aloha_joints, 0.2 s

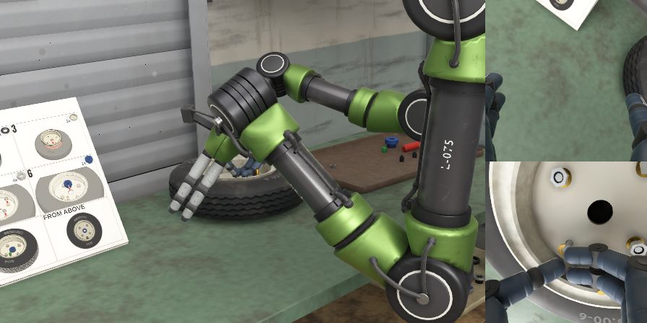R joints -15 42 63 52 -87 114, 676 66 69, -4 25 -97, -4 -97 -24, 0, tips 0 -9 129, 12 7 130, -12 7 130. L joints 24 -2 140 48 -93 106, 500 298 151, 58 10 -81, 43 -88 20, 126, tips 0 75 146, 12 -74 146, -12 -74 146. Torso joints 587. Base. Camera -339 933 505, 72 -63 -29, -67 -75 -4
[0.425, -0.041, 2.441, 0.840, -1.625, 1.842, 1.00, 0.000, 0.075, 0.146, 0.012, -0.074, 0.146, -0.012, -0.074, 0.146, -0.265, 0.735, 1.103, 0.903, -1.524, 1.995, 0.00, 0.000, -0.009, 0.129, 0.012, 0.007, 0.130, -0.012, 0.007, 0.130, 0.587, 0.000, 0.000, 0.000]

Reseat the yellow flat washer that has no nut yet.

[0.426, -0.043, 2.443, 0.841, -1.625, 1.842, 1.00, 0.000, 0.074, 0.146, 0.012, -0.074, 0.146, -0.012, -0.073, 0.147, -0.265, 0.729, 1.120, 0.900, -1.530, 2.007, 0.00, 0.000, -0.010, 0.128, 0.012, 0.007, 0.130, -0.012, 0.008, 0.130, 0.587, 0.000, 0.000, 0.000]
